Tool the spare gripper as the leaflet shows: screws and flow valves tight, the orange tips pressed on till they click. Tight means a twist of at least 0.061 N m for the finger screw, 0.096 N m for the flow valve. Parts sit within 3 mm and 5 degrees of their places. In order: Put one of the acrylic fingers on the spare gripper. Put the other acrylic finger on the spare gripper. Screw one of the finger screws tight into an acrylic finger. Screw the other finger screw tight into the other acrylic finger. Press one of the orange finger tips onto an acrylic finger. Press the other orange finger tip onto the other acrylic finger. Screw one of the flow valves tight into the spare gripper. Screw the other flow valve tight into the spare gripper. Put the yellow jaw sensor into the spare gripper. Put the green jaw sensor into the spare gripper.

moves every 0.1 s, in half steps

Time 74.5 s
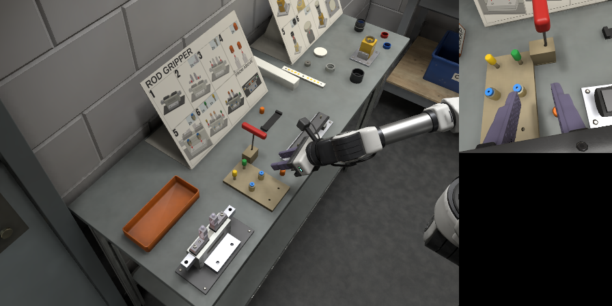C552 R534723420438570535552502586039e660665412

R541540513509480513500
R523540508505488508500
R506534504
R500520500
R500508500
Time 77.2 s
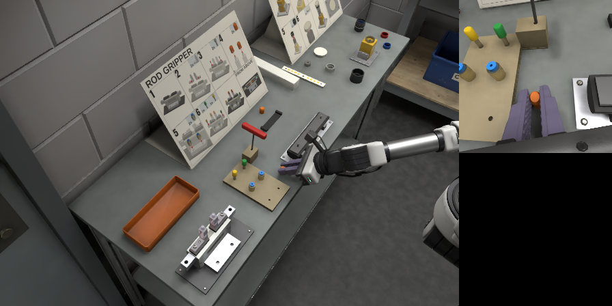C552 R539736424430564532541499591013e667678406

R500420502500502500500e502430502
R500404502500504500500e500406502
R500396498500504500500e496398494
R492394495500504500500e491402493
R479398490500504500500e480410496
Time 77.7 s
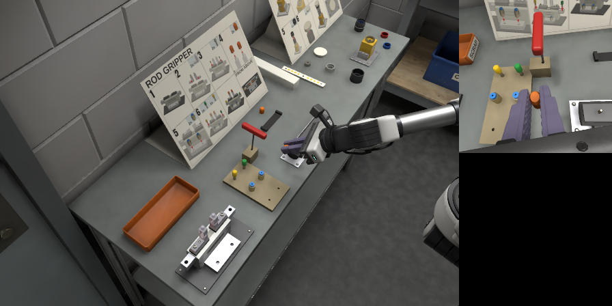C552 R538709423431564534544499590013e666655406

R456410477500504500500e457434515
R435430463500504502500e431458535
R418458454500504502500e404478554
R410480449500504500500e384490561
R407492443500506500500e370498558
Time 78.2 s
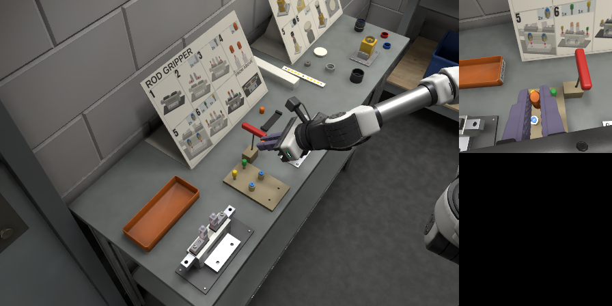C552 R518696412432564537547500588013e646644415

R411496439e365496545
R418498430500504500500e364492531
R426498424500506500500e361488517
R433500415500506500500e360488505
R439500410500506500500e361494495
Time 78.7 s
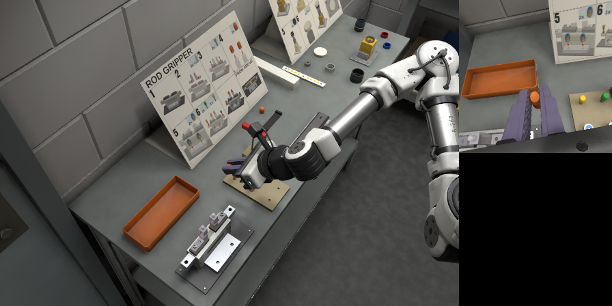C552 R497696393434564540552499586013e610641423

R448498404500506502500e363522493
R456498401500508500500e364528484
R460498401500508500500e367508466
R464500402500506500500
R472512418500506500500
